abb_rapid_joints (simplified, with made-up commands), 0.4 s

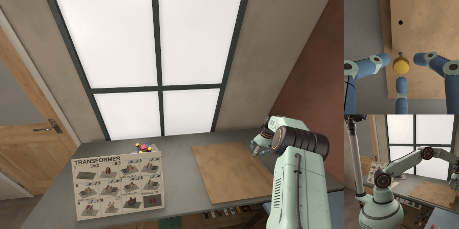R joints 41 57 55 2 65 -102, 501 -441 98, -1 0 -100, 50 87 -1, 40, tips 0 -28 147, 24 14 147, -24 14 147. Torso joints 321. Base. Camera 57 198 734, 84 -11 -53, -13 -99 0
MoveAbsJ [41.0,57.3,54.9,2.3,65.0,-102.3], v10, fine, tool0;
g_MoveTo 40.0;
Set_thumb [0.0,-28.1,146.7];
Set_index [24.3,14.1,146.8];
Set_middle [-24.1,14.0,146.7];
Set_torso [320.9];
Set_base [0.0,0.0,0.0];

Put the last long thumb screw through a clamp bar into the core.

MoveAbsJ [41.0,57.6,55.1,2.4,64.4,-102.3], v20, fine, tool0;
g_MoveTo 33.1;
Set_thumb [0.0,-23.1,146.7];
Set_index [19.3,11.1,146.8];
Set_middle [-19.1,11.0,146.7];
